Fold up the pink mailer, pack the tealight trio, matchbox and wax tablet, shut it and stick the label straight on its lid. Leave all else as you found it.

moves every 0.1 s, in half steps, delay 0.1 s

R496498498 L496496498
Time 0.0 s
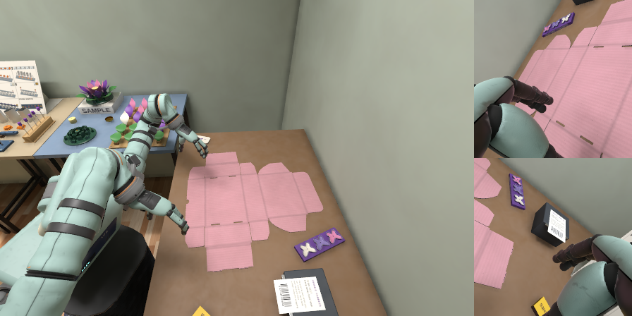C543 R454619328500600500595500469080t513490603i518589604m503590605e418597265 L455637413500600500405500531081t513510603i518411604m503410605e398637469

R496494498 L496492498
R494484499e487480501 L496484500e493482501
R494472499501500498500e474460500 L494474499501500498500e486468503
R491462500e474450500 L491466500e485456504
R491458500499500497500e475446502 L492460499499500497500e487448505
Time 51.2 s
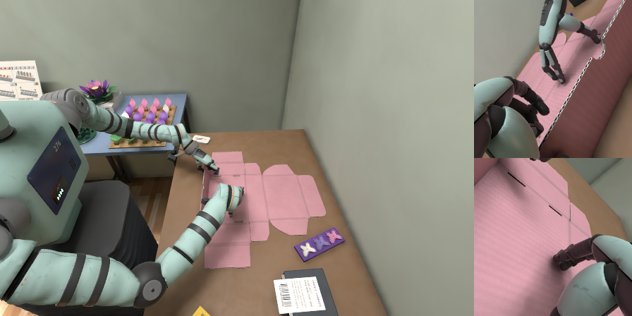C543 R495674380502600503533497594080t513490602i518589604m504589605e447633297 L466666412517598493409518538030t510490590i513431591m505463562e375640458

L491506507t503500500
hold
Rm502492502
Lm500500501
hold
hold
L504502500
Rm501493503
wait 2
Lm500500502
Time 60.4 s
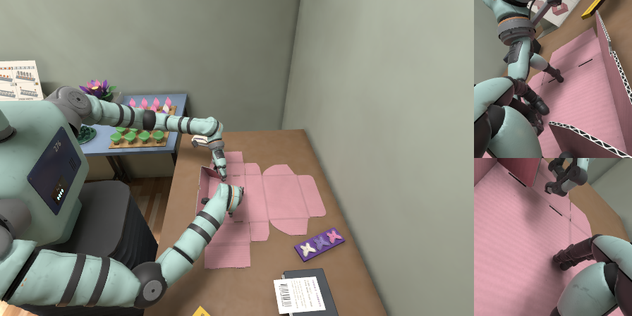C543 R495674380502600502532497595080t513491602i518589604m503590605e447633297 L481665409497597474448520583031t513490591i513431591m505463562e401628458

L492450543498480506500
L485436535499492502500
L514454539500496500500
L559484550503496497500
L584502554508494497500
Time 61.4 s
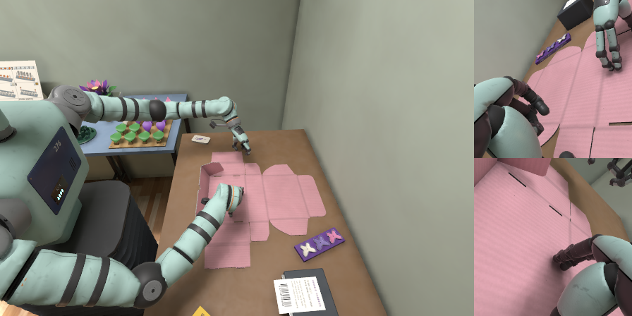C543 R495674380502600502532497595080t513491602i518589604m503590605e447633297 L507658433505598482431516570031t513490591i513431591m505463562e421616451

L561554511513492495500
L531558505510496498500
Rm501497503 L515556505506496496500
L506538501e545456441
L501518498e531464459
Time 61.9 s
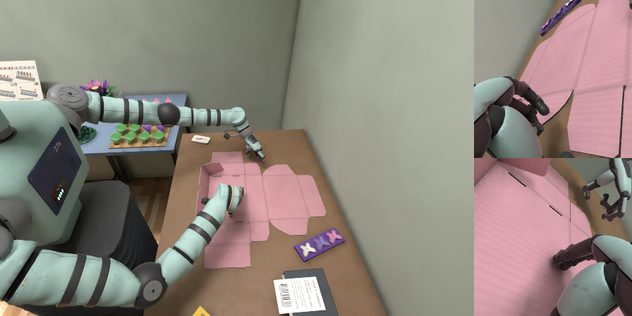C543 R495674380502600503532497595080t513491602i518589604m504590605e447633297 L517672436510599489428515567031t513490591i513431591m505463562e436608434

Rm501497502 L499506497504500502500e513488486
L502502501e503498497
Le503500499
hold
Rm501497501
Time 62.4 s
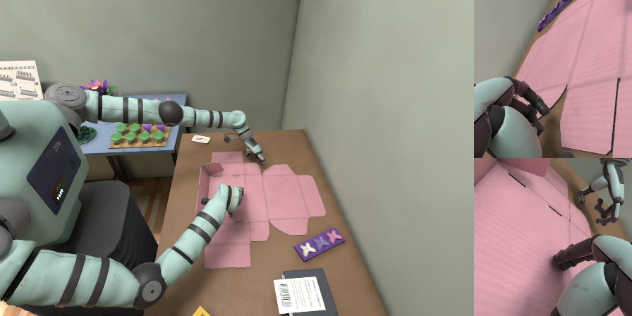C543 R495674380502600503532496595080t513491602i518589604m504590606e447633297 L517673436510599491428514568031t513490591i513431591m505463562e437606432

hold
hold
hold
L500500500e504494495
Le505492493
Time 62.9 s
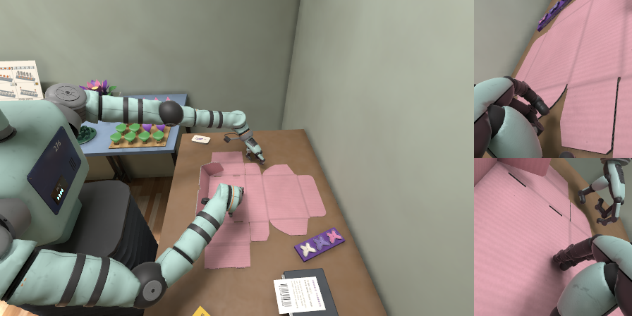C543 R495674380502600503532497595080t513491602i518589604m504590605e447633297 L517673436510599491427514567031t513490591i513431591m505463562e437605431

hold
hold
hold
L502506501e482532523
Rm500497502 L500506500e477538527
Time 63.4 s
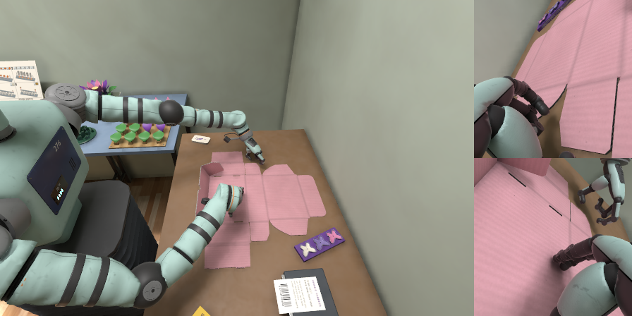C543 R495674380502600503532497595080t513491602i518589604m504590605e447633297 L517674436510599491427514567031t513490591i513431591m505463562e436608433

Le490516513
hold
hold
hold
Rm501497502
L503502499
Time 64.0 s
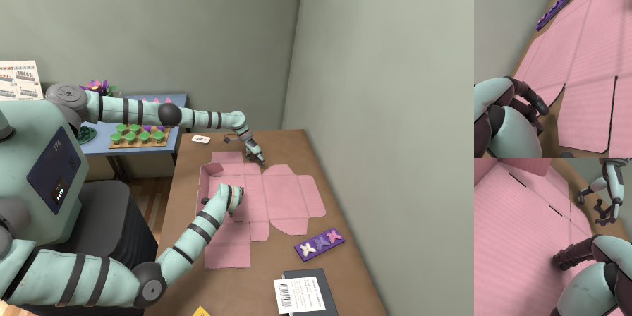C543 R495674380502600503532497595080t513491602i518589604m503590605e447632297 L517674436510599491427514567031t513490591i513431591m505463562e434610434

L501510492e515488480
Le516486479
L502504496
hold
hold
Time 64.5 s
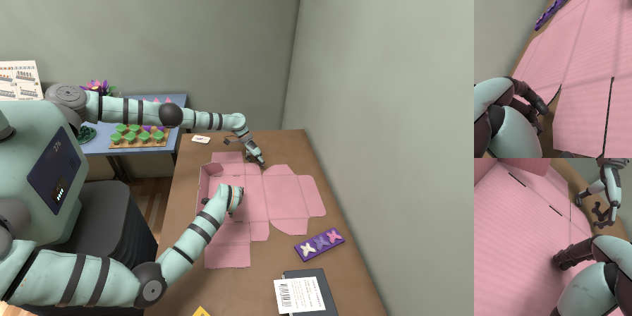C543 R495674380502600503532497595080t513491602i518589604m503590605e447633297 L517676434510599491427514567031t513490591i513431591m505463562e436608431

hold
hold
hold
hold
hold
hold
hold
hold
hold
hold
hold
hold
hold
hold
hold
hold
hold
hold
hold
hold
hold
Rm500497502
hold
hold
hold
hold
hold
hold
hold
hold
Rm501497502
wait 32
L501484507e464540548
L495470507e441556575
L486466507
L487464505
L491468505
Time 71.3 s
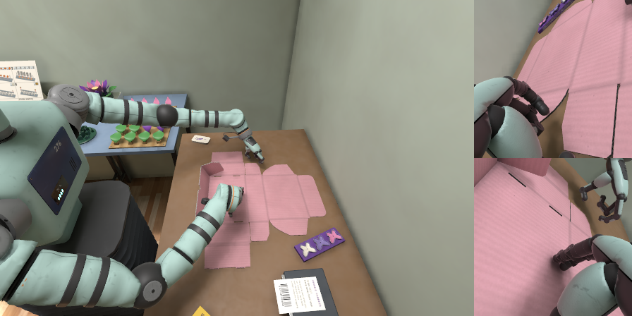C543 R495674380502600503532497595080t513491602i518589604m503590605e447633297 L515669436510599491427513567031t513490591i513431591m505463562e426616444

L497484503
Rm501497501 L500496500
hold
hold
hold
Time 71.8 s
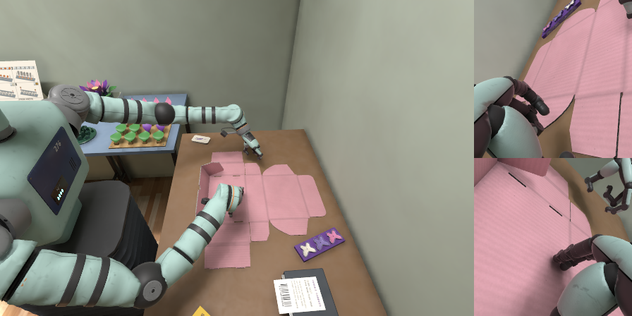C543 R495674380502600502532497595080t513491602i518589604m503590605e447633297 L514666436510599491427514567031t513490591i513431591m505463562e425616446

hold
R492532499 L496500505 B501500498
R487532505499498502500m501497502 L488500512500498500500 B503501494
R481532514499494502500 L479500519500496500500 B504501490
R477532518499494502500 L471502527498494499500 B506501486
R473532521499494502500m501498503 L465500531498492499500 B507501483
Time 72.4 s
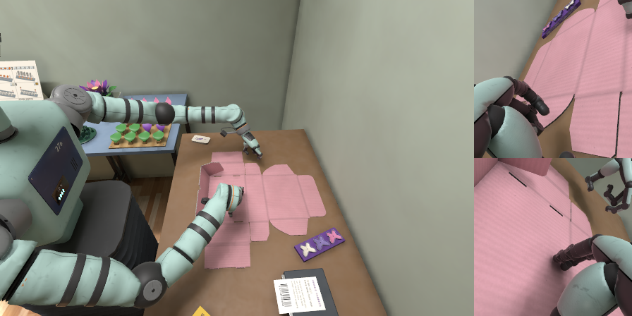C543 R495674380502600502532497595080t512491602i518589604m503590605e447633297 L514666436510599491427514567031t513490591i513431591m505463562e423618451

R473532523499492502500m502497503 L464500532499492502500 B508502481
R473534523499492502500 L465500531499494502500 B508502481
R475534522498494504500 L468502528500494500500 B507502483
R478534516498494504500 L474502524500494500500 B506501486
R483534510 L481500518 B505501490
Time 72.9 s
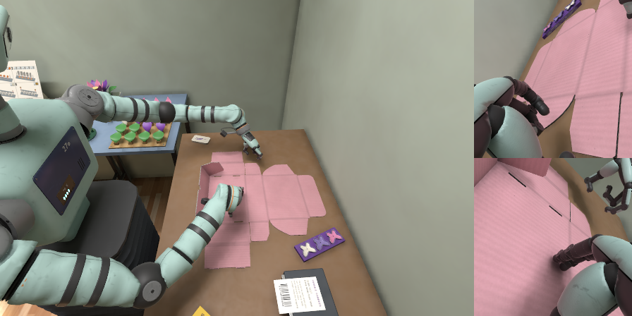C543 R495674380502600503532497595080t513491602i518589604m504590606e446633297 L514666436511599491427514567031t513490591i513431591m505463562e423621458

R489534504 L492500509 B502501494
hold
hold
Rm500498501
hold
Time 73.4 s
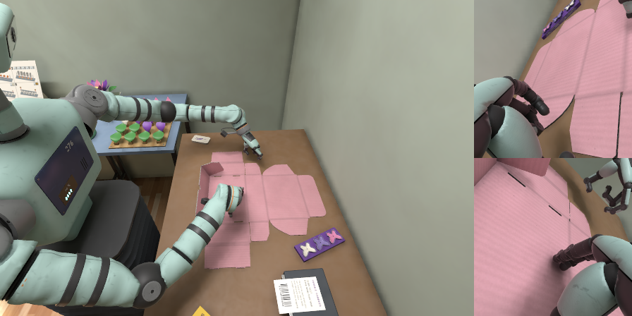C543 R495674380502600503533497594080t512491602i518589604m504590606e446634297 L514666436511599491428514568031t513490591i513431591m505463562e423621459

hold
R502500501500500500500
hold
Rt501500501
Rt498499501
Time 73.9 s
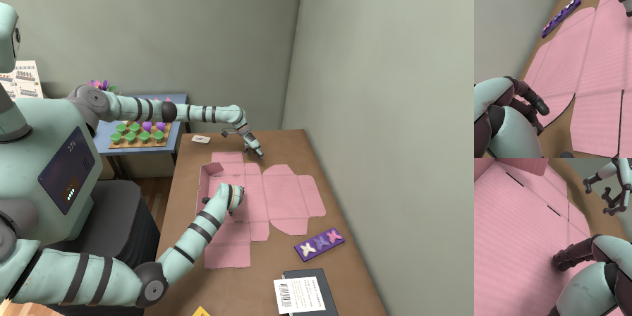C543 R496673380502600503533497595080t516493603i518589604m504588606e446634297 L515667437510599490428514568031t513490591i513431591m505463562e423621459

Rt498499500m499501500
Rt498499500
Rm500502499
Rt498500500
hold
hold
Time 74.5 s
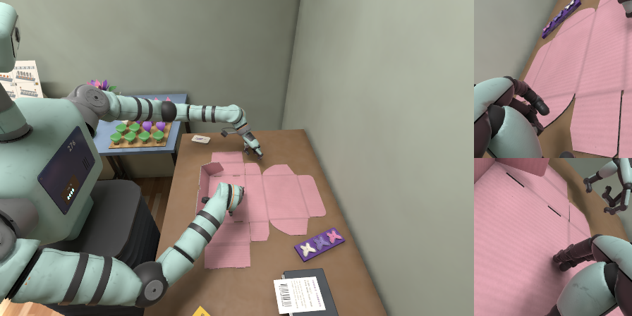C543 R495673381502600502533497594080t514493604i518589604m503589606e446633297 L515666437510599490428514568031t513490591i513431591m505463562e423621459

Rt498501500
Rt498501499
Rt498502500
Rt498501499 L510522498
L522552499
Rt497501500 L519554495500498500500
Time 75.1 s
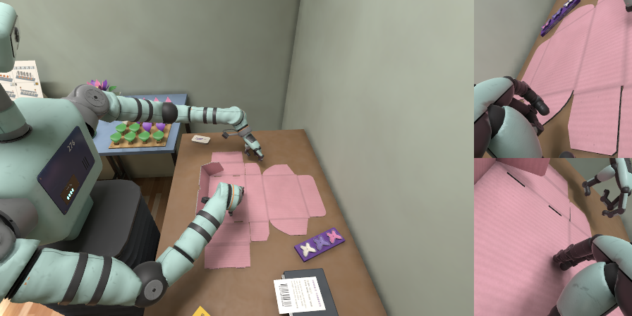C543 R495674380502600502533497594080t514493602i518589604m503590605e446633297 L517672437510599490428514568031t513490591i513431591m505463562e426623455

L506534492
L498516488502500501500
Rm500499500 L498504484
L499504482
L499504482t501500500
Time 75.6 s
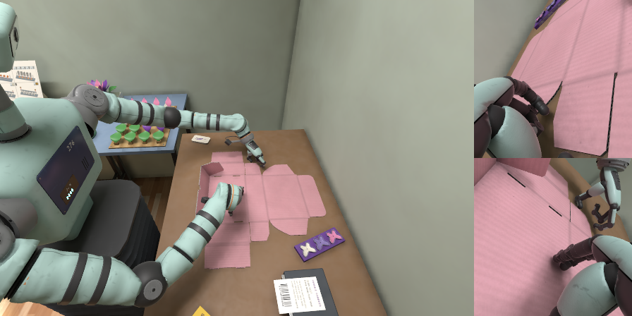C543 R495674380502600502533497594080t513493603i518589604m504590605e446633297 L518677434510599491427513568030t512490591i513431591m505463562e428624452

L499504487
hold
Rm500501500 Lt503500500
hold
Lt504500500
hold
Lt505500500
Rt499501500 L499502493492500499500
L500502491484500497500
